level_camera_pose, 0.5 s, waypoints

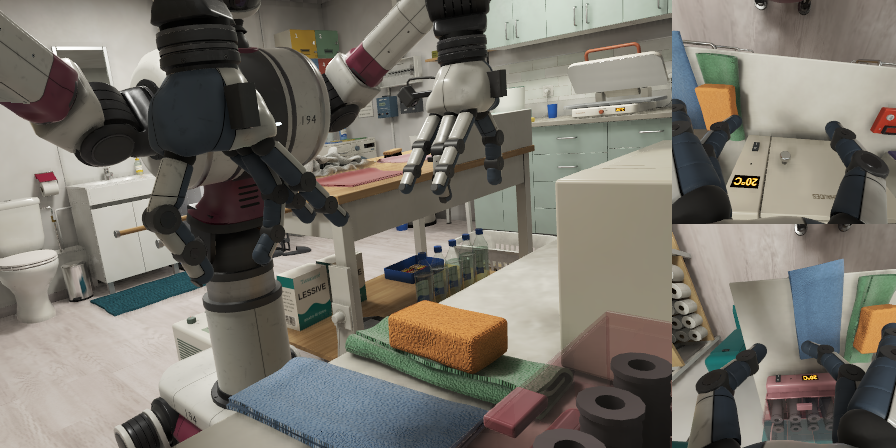R -98 101 413, 0 100 1, 73 0 69, 40, tips 0 -30 145, 23 102 129, 0 28 147, -23 103 129. L 163 101 665, 0 100 0, 72 0 69, 99, tips 0 59 145, 23 -102 129, 0 -57 147, -23 -103 129. Camera 1103, -2 20 98, 99 12 0
R475525353500600501573500569040t500500500i500500500m500500500r500500500 L541525416500600500572500569099t500500500i500500500m500500500r500500500

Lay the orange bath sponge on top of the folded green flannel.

done
